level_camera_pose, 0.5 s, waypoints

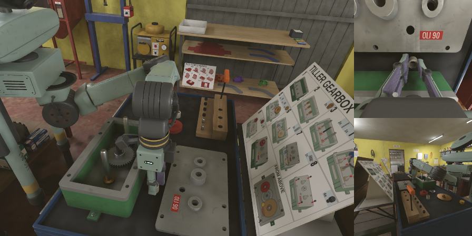R -32 449 341, 0 100 0, -17 0 -99, 21. Base. Camera 480, 3 58 81, 100 -6 0
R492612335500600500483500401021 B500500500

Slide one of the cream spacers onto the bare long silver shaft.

R485589336500600500483500401000
